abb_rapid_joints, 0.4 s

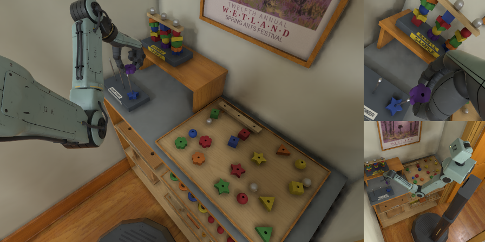R joints -26 22 106 -25 -104 39, 611 189 201, -8 3 -100, 91 -40 -9, 37, tips 19 27 148, 31 83 150, 7 83 150, -13 52 67. Torso joints 833. Base. Camera 55 -283 678, 59 25 -76, 39 -92 0
MoveAbsJ [-26.3,21.7,105.7,-24.9,-104.3,38.5], vmax, fine, tool0;
g_MoveTo 37.4;
Set_thumb [19.4,27.0,148.4];
Set_index [31.3,83.5,150.2];
Set_middle [7.4,83.4,149.8];
Set_ring [-13.5,52.2,67.1];
Set_torso [832.7];
Set_base [0.0,0.0,0.0];

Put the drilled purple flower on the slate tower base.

MoveAbsJ [-31.8,27.1,96.7,-27.2,-103.5,45.2], vmax, fine, tool0;
g_MoveTo 22.4;
Set_thumb [21.4,49.8,142.5];
Set_index [29.2,72.3,147.9];
Set_middle [7.3,72.5,146.4];
Set_ring [-13.5,52.3,67.1];
Set_base [0.2,0.0,0.0];
